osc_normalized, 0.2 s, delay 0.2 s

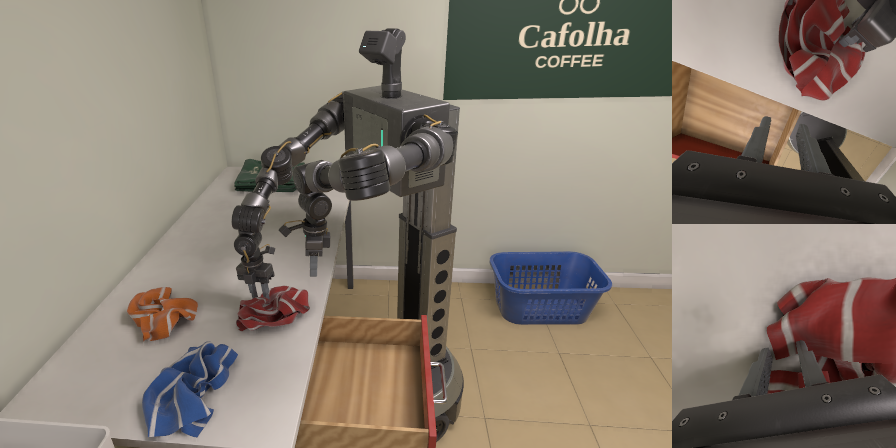R 567 17 819, -5 5 -100, -66 74 7, 34. L 448 201 991, 8 -4 -100, -43 -90 0, 35. Base. Camera 888 1254 1723, -39 -80 -46, -89 46 -4

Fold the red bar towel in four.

[0.001, 0.002, -0.001, 0.000, 0.000, 0.000, 0.39, 0.000, 0.000, 0.000, 0.000, 0.000, 0.000, 0.37, 0.000, 0.000, 0.000]
